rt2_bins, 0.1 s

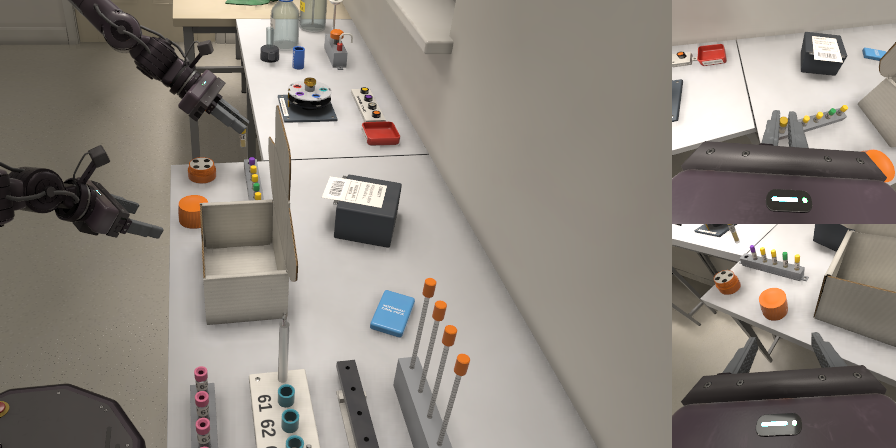R 313 93 62, 68 40 -62, 50 -86 0, 78. L 504 325 118, 77 -29 -57, -36 -93 -1, 11. Base. Camera 427 -865 776, 19 77 -60, 98 -19 7

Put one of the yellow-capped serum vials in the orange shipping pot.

0 128 128 128 128 128 128 74 120 126 128 128 128 114 254 128 128 128
